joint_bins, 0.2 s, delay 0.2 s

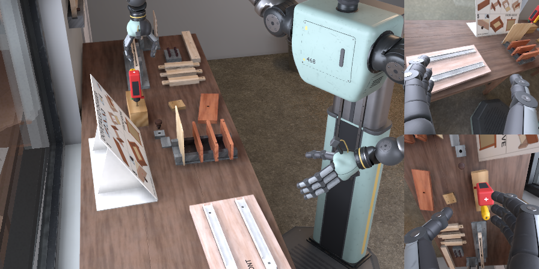R joints -5 122 -19 83 -70 34 118, 362 -684 307, -1 0 -100, 84 -55 -1, 64, tips 0 -41 145, 23 40 147, 0 40 146, -23 41 146. L joints -16 47 23 138 -67 3 157, 417 186 251, 46 -75 -48, -82 -57 12, 126, tips 0 76 145, 23 -74 147, 0 -74 147, -23 -74 147. Torso joints 786. Base. Camera 1460 939 1204, -55 -63 -55, -75 66 -2

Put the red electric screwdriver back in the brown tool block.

129 128 127 128 128 128 128 130 128 128 128 128 128 128 128 128 128 128 128 128 127 128 129 128 128 128 128 255 128 128 128 128 128 128 128 128 128 128 128 128 128 128 128 128
